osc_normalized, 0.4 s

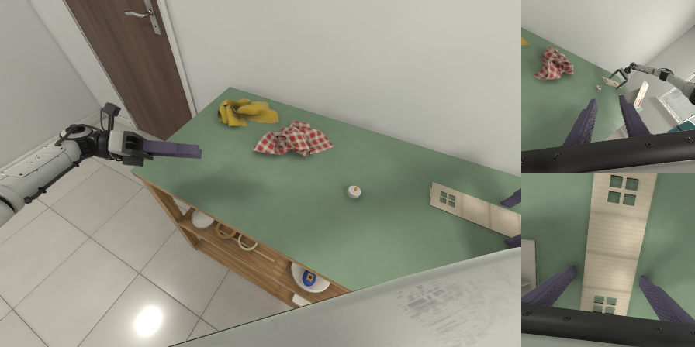R 226 -765 792, 0 0 -100, 71 -70 0, 128. L 539 51 963, -21 -97 -15, -57 0 82, 44. Base. Head -14 52. Camera 143 -17 1348, 60 -15 -79, -24 -97 0

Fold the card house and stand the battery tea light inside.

[0.000, 0.000, 0.000, 0.000, 0.000, 0.000, -0.37, 0.000, 0.000, 0.000, 0.000, 0.000, 0.000, 0.31, 0.000, 0.000, 0.000, 0.000, 0.000]
